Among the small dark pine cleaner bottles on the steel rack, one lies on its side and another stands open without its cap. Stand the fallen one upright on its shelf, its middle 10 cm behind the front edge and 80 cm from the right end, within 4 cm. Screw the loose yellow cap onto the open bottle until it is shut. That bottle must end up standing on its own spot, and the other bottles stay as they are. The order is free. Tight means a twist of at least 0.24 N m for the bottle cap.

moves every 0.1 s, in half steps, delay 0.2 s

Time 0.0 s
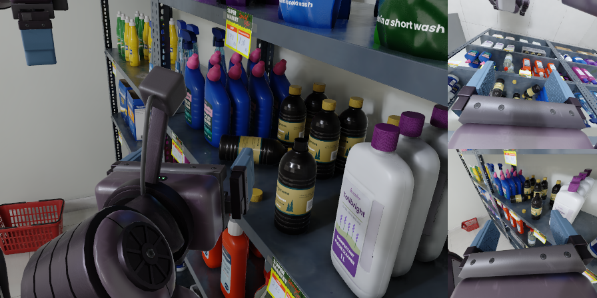C526 R498549341525507597596489476094e529618279 L432537404500600500459500591094e374534452

hold
R502502503 L504504502500494500500
R505508509 L508512505500486500497e511508510
R509516518 L518524510500470500500e522516522
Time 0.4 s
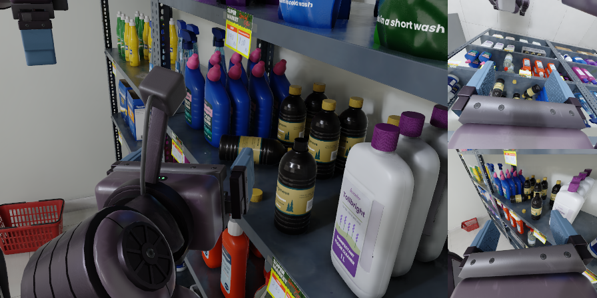C526 R498549341525507597596489476094e529618279 L432537404500600500458500591094e374534452

R515524529501500502500 L531538517500454500496e529522529
R521532539502502503500 L542552524500436500500e523522526
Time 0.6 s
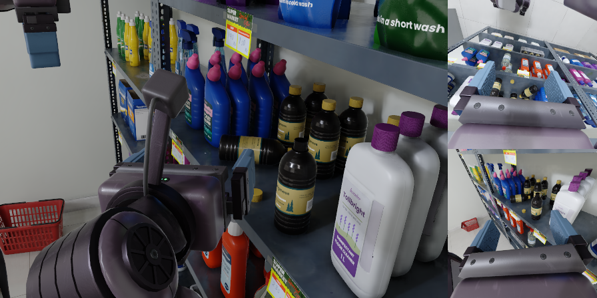C526 R498549341525507597596489476094e529619279 L432538404500600500454500589091e375535453

R524540548500502504500 L550564529500418500497e511516519
R524544553 L553572531500408500500e504510511
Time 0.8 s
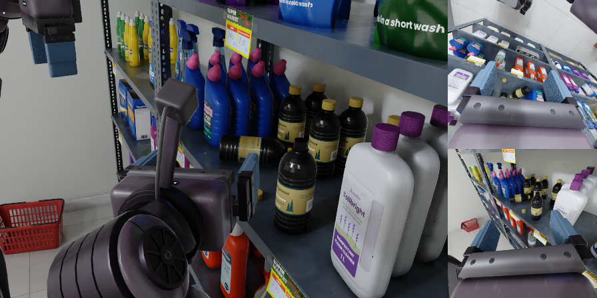C526 R500553345525507597596490476094e529622280 L437543407501600500435500576087e378537456

R526546555502502503500 L556574532500404500496e504506507
R528546555502502503500 L558576531500402500500e508504505
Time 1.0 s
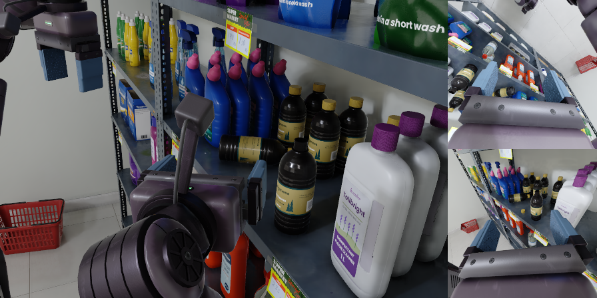C526 R502556350526507596596491475094e529627282 L441548409500600500419500559084e379539458

R528546555502502503500 L559576532499402498496e511502503
R528546555500502504500 L559576532499402498500
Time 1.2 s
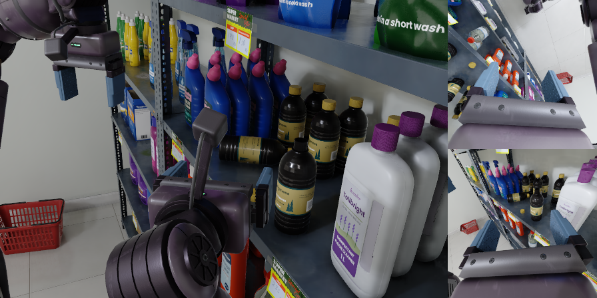C526 R506562357526507596596493474094e528632285 L449559413500600500402500517080e380540459

R527546556500502504500 L559574532500404500496e531510509
R528546555502502503500 L561572531500404500500
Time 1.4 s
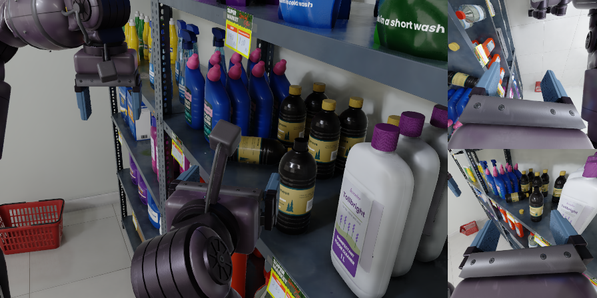C526 R508566362527507596596494474094e526638287 L454565416500600500401500490076e381540459

R528548555501504502500 L565570531500402500495
R527546554501506502500 L565564531502402499500
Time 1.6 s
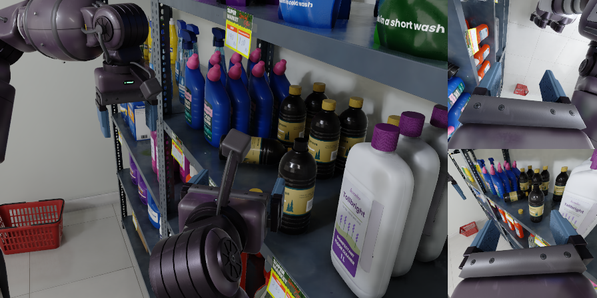C526 R512572369528507596596496473094e525643290 L461575420500600500415500448072e384541460

R524546553501510502500 L565562531502402499496e549500496
R526548555500512500500 L568562532500402500500
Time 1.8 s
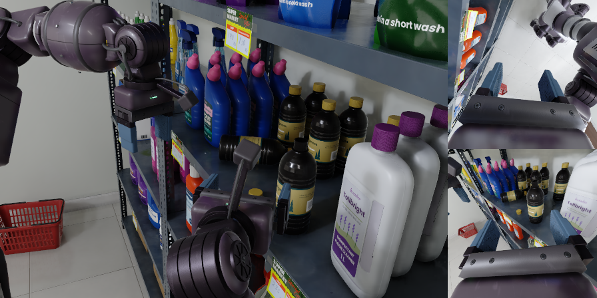C526 R514577374529507596596496472094e523647292 L467581423500600499432499426067e389541460

R527548556502514499500 L571562533500402500496
R530546554502514499500 L570558531502402499500
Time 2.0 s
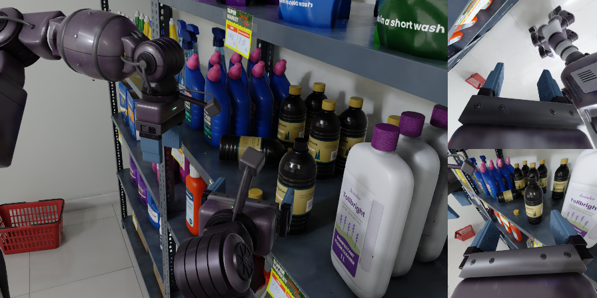C526 R517582380532507595595497468094e521651294 L474587426500600500463500407063e394541459

R528546551501512502500 L568556529502402499500e560510492
R530544550501510502500 L571550530500404500500e565514492
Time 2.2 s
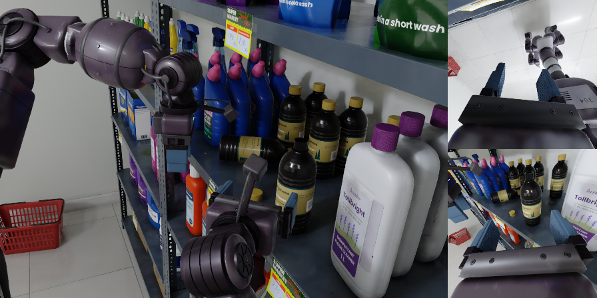C526 R521588388538506592593497462094e519655297 L483596431500600500508500400059e400541458

R531544552501510502500 L574544530500402500500e568518492
R531540544502508503500 L576536529502402499500e567518488
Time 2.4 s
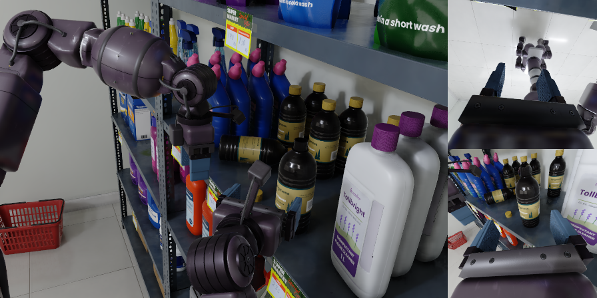C526 R524593393542506591591497458094e517658300 L491602434500600500543500410059e407541457

R525534534502506503500 L575530525502402499497e567524488
R519524524 L576524522502402499500e568520481
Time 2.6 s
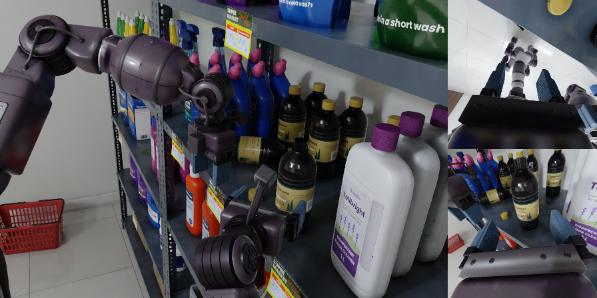C526 R527598399545507589589498455094e515661303 L499607437499600500573500432059e414543456

R513516518501502502500 L577522524502404499500e567522479
R508508509 L569520522500414500500e560526483
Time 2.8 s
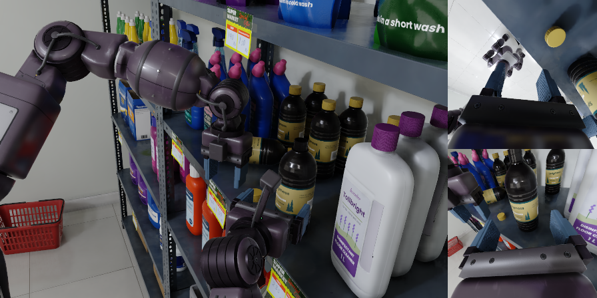C526 R530601402546506588589499454094e513663305 L507610440499600500593500462059e422546455

L555516518499430498500e549524485
L540510513502448499500
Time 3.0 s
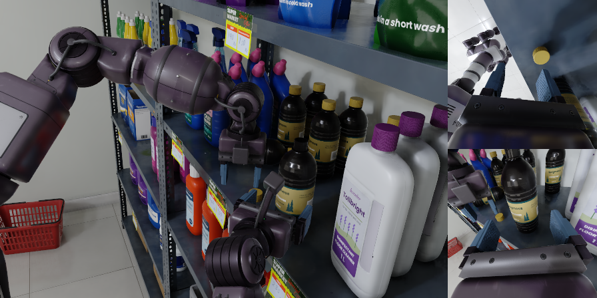C526 R531603404547506588588500453094e512664305 L515612443499600500600501496056e429548452

L526506508502466499500
L514504503500482500500
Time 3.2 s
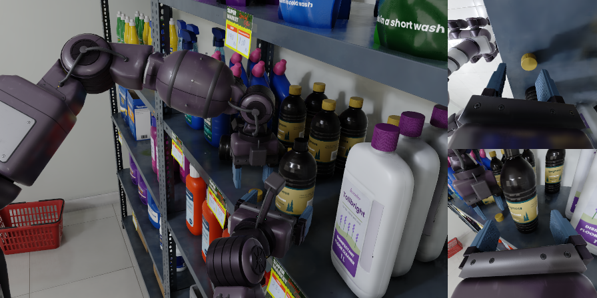C526 R531603404547506588588500453094e512664306 L521614445500600500598500520056e435551451

hold
hold
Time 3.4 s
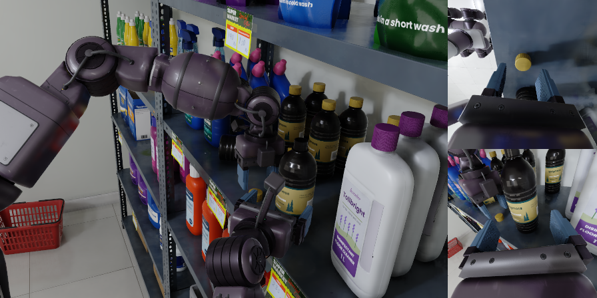C526 R531603403547506588588500453094e512664306 L523614445500600500595500531056e438552449

hold
hold
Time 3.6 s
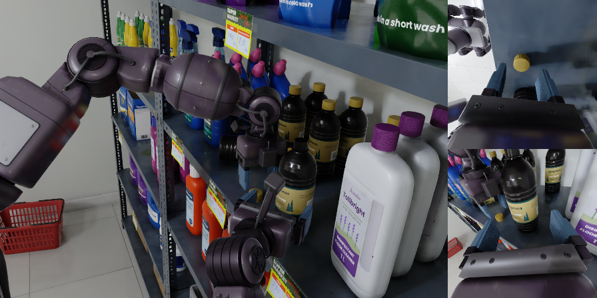C526 R531603404547506588588500453094e512664306 L523614446500600500595501532056e438552449

hold
R506504510 L500506500
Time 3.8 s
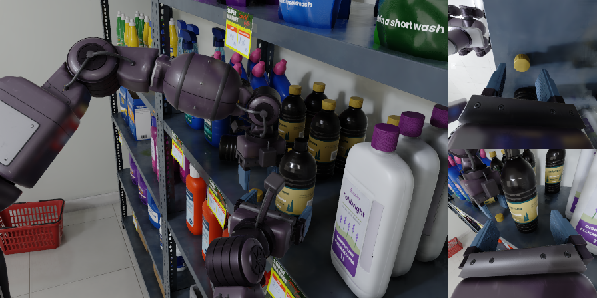C526 R531603404547506588588500453094e512664306 L523614446500600500595500532056e438552449

R513506522 L498514501
R523510542 L497524502e498512515
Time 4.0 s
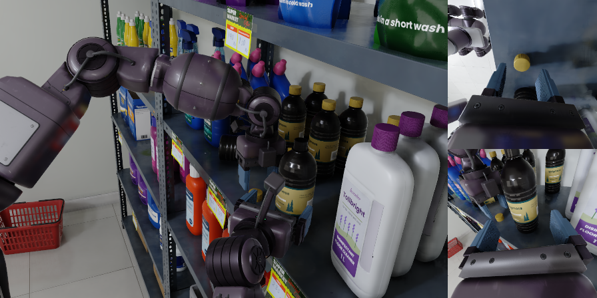C526 R531603404547506588588500453094e512664306 L523614446500600500595500532056e438552449

R532512558 L495530503e497520523
R534510566 L497530502e499518517
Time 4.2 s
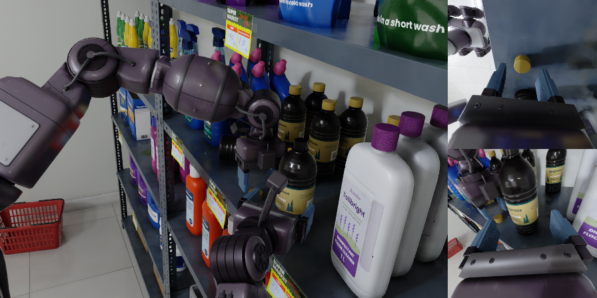C526 R533604407547506588588500453094e512664307 L523616445500600500595500532056e438552449

R531508560 L498526501
R526504547 L499516498
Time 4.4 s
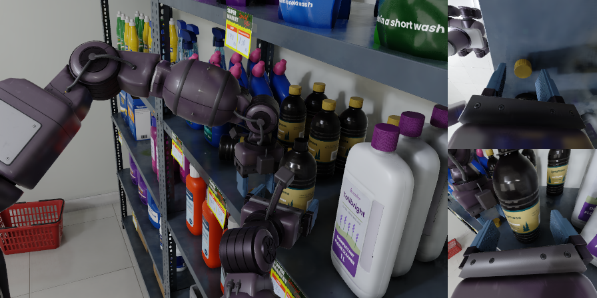C526 R536605412547506588588500453094e512663310 L523619446500600500595500532056e438554451

R519502535 L499510498
R512500523
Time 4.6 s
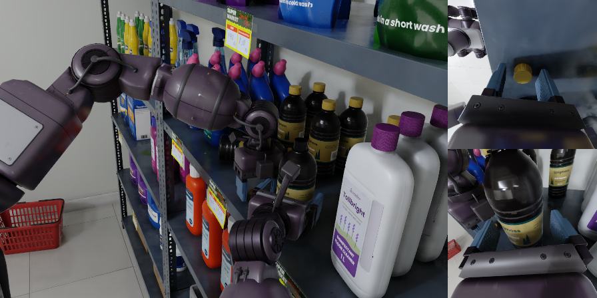C526 R540606420547506588588500453094e512661314 L522622446500600500595500532056e438556452

R508502514
hold
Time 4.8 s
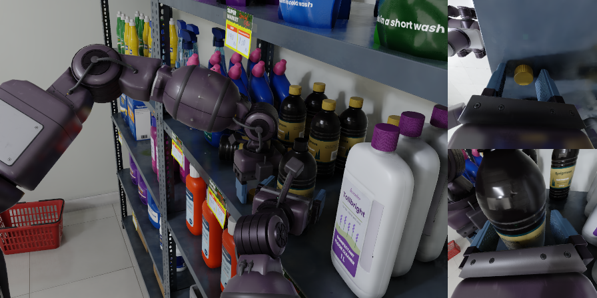C526 R542606423547506588588500453094e511659317 L522623446500600500595500532056e438556453

hold
R500500500500500500493 L500500500500500500493
